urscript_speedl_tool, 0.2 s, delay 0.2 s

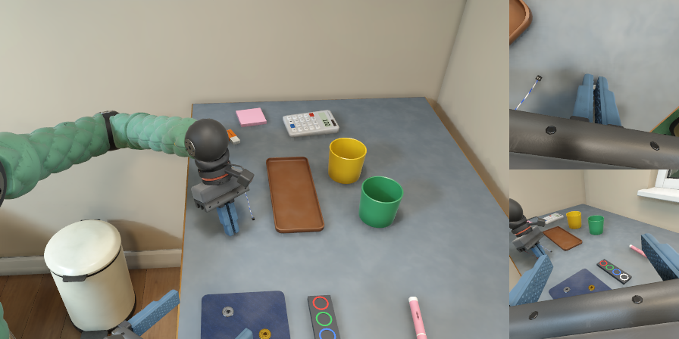R -57 499 320, 60 13 79, 79 -18 -58, 110. L -45 741 703, 23 93 -28, -78 0 -63, 5. Camera 759, 0 63 77, 100 -1 0

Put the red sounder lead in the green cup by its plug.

speedl(in_tool([0.000, 0.000, 0.000, 0.00, 0.00, 0.00]), a=5) # right
rq_move(0) # right
speedl(in_tool([-0.033, -0.029, -0.172, 0.00, 0.00, 0.00]), a=5) # left
rq_move(255) # left
